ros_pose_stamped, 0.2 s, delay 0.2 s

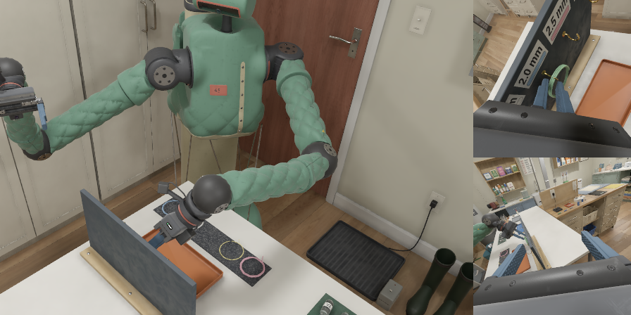R 584 -662 1183, 95 18 -24, 17 -98 -3, 110. L 863 -383 1000, 0 -69 -72, -67 54 -51, 16. Camera 1564 -424 1799, -76 25 -60, 26 96 8
right_pose: {position: {x: 0.5843, y: -0.6617, z: 1.1830}, orientation: {x: -0.785, y: -0.061, z: -0.613, w: 0.064}}
right_gripper: {position: 0.1100}
left_pose: {position: {x: 0.8628, y: -0.3832, z: 1.0000}, orientation: {x: 0.331, y: -0.867, z: 0.348, w: 0.136}}
left_gripper: {position: 0.0158}

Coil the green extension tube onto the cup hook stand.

right_pose: {position: {x: 0.5844, y: -0.6618, z: 1.1829}, orientation: {x: -0.785, y: -0.062, z: -0.614, w: 0.064}}
left_pose: {position: {x: 0.8631, y: -0.3830, z: 0.9994}, orientation: {x: 0.331, y: -0.867, z: 0.348, w: 0.136}}
left_gripper: {position: 0.0000}
